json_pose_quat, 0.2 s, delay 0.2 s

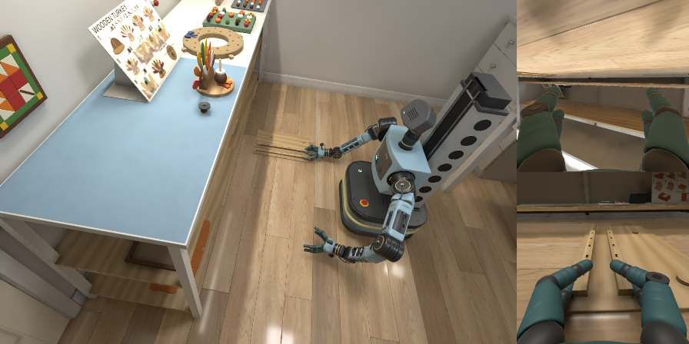R 433 -427 37, 97 -3 -23, -3 -100 0, 22, tips 19 -21 129, 19 17 128, -19 48 131, -19 -49 131. L 391 311 91, 86 -40 -31, 42 91 0, 112, tips 19 66 131, 19 -66 131, -19 -66 131, -19 66 131. Base. Camera 692 1085 1468, 3 -66 -75, -99 -14 8
{"right": {"position": [0.433, -0.427, 0.037], "rotation": [0.008, 0.785, -0.010, 0.620], "gripper": 0.022, "thumb": [0.019, -0.021, 0.129], "index": [0.019, 0.017, 0.128], "middle": [-0.019, 0.048, 0.131], "ring": [-0.019, -0.049, 0.131]}, "left": {"position": [0.391, 0.311, 0.091], "rotation": [0.573, 0.175, 0.790, -0.129], "gripper": 0.112, "thumb": [0.019, 0.066, 0.131], "index": [0.019, -0.066, 0.131], "middle": [-0.019, -0.066, 0.131], "ring": [-0.019, 0.066, 0.131]}, "base": [0.000, 0.000, 0.000]}

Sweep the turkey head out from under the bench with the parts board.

{"right": {"position": [0.433, -0.427, 0.038], "gripper": 0.000, "thumb": [0.018, -0.009, 0.125], "index": [0.019, 0.002, 0.122], "middle": [-0.019, 0.012, 0.126], "ring": [-0.019, -0.013, 0.127]}}
